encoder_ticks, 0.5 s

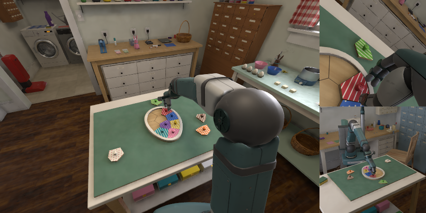R joints -12 15 103 27 -1, 605 127 64, -4 -2 -100, 98 22 -4, 24, tips 15 27 124, 24 66 125, 7 67 125. Torso joints 474. Base. Camera 24 173 574, 75 0 -66, 0 -100 0
1916,2222,3224,2351,2036,24,15,27,124,24,66,125,7,67,125,474,0,0,2048

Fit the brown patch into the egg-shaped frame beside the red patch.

2022,2197,3218,2449,2040,24,15,27,124,24,66,125,7,67,125,474,0,0,2048
